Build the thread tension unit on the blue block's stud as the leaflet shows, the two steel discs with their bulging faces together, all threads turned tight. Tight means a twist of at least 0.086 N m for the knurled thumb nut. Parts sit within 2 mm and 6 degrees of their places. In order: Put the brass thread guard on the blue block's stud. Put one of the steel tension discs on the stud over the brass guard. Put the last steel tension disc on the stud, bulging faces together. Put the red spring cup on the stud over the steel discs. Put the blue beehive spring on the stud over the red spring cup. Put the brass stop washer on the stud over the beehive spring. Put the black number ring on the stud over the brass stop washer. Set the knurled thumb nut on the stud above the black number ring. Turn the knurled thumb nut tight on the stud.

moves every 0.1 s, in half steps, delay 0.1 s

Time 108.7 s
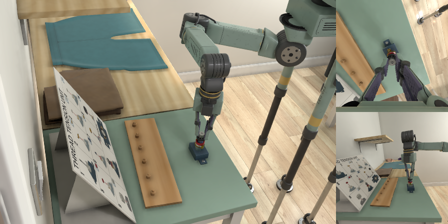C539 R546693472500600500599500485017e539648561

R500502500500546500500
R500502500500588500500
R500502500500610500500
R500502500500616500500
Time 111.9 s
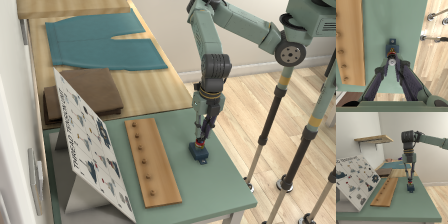C539 R546693472500600500594500535017e544626562

R500500500500500500512
hold
hold
hold
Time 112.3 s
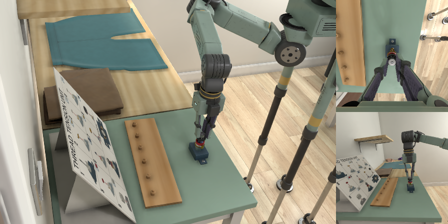C539 R546693472500600500594500534026e544626562

R500498500
R500488500496498500500
R501474503490496502500
R501458507482492505500
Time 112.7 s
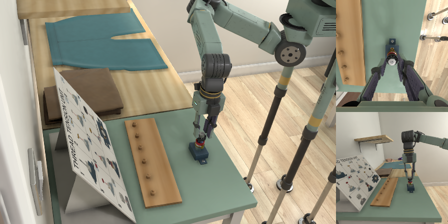C539 R546692472499600498594501535029e544625565

R502448510474488508500
R501450513470488509500
R502456516465486509500
R503464519465486511500
